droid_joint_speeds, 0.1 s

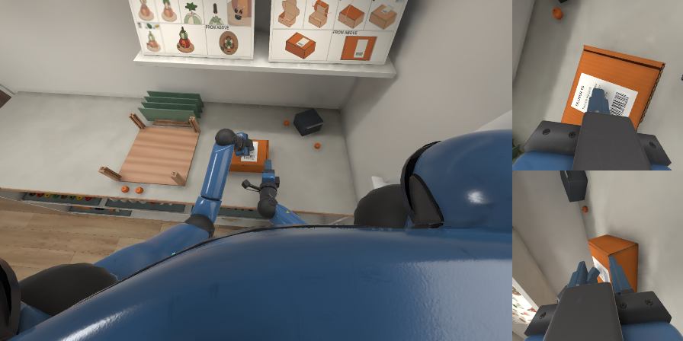R joints -40 -26 123 -60 -63 159, 424 -148 116, 88 -26 -39, -37 11 -92, 42. L joints -28 18 93 15 -82 -72, 548 -97 100, 30 -44 -85, -92 12 -38, 0. Torso joints 681. Base. Camera 90 -15 786, 44 -10 -89, -23 -97 0

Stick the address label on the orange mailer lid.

[0.53, -0.44, 0.24, 0.04, 0.61, -0.06, 0.52, -0.03, -0.02, 0.15, -0.02, -0.11, 0.06, 1.00, 0.000, 0.000, 0.000, 0.00]
